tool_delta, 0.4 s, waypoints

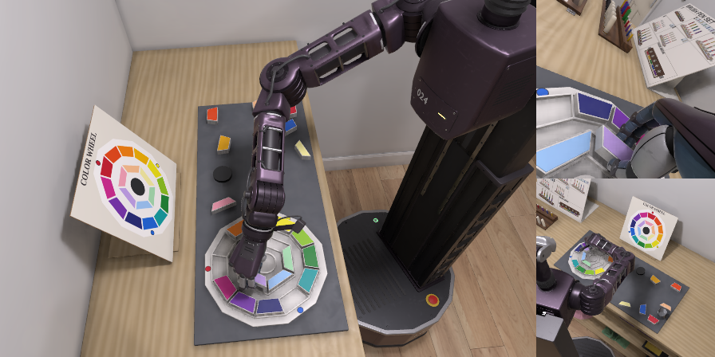R -44 840 344, 0 100 0, -42 0 -91, 17, tips 13 24 104, 20 53 105, 6 53 105, -9 35 47, -18 35 43. Base. Camera 893, -1 81 59, 100 2 0

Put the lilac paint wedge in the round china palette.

R500500511500500501486t501513496i499494498m500494498r500500500l500499501 B500500500
